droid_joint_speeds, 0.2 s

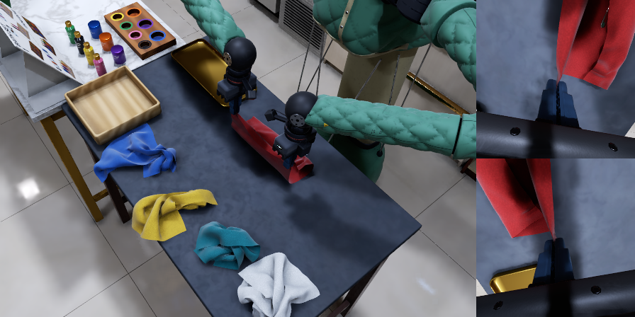R joints 97 17 -103 111 -94 77 -3, 635 125 107, 9 1 -100, 99 12 9, 2. L joints 107 72 -116 127 83 -76 -27, 610 374 108, 9 1 -100, -99 -12 -9, 2. Torso joints 626. Base. Camera 1094 902 1104, -30 -50 -81, -86 52 0

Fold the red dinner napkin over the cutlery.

[0.06, 0.00, -0.03, 0.26, -0.15, 0.00, 0.28, 0.97, 0.05, 0.15, -0.03, 0.27, -0.17, -0.03, 0.15, 0.98, 0.014, 0.000, 0.000, 0.00]
